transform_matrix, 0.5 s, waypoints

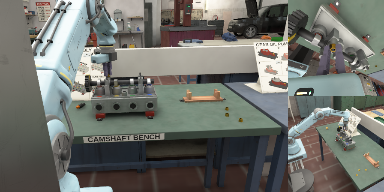R 723 -54 175, -1 1 -100, 78 -63 -1, 13. Base. Camera -208 -170 395, 94 -4 -34, -5 -100 -2
matrix: 0.627 0.779 -0.007 0.723 0.779 -0.627 0.006 -0.054 0.000 -0.010 -1.000 0.175; gripper: 0.013
base: 0.000 0.000 0.000

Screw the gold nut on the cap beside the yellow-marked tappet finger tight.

matrix: 0.507 0.862 -0.009 0.722 0.862 -0.507 0.005 -0.053 -0.001 -0.010 -1.000 0.175; gripper: 0.007
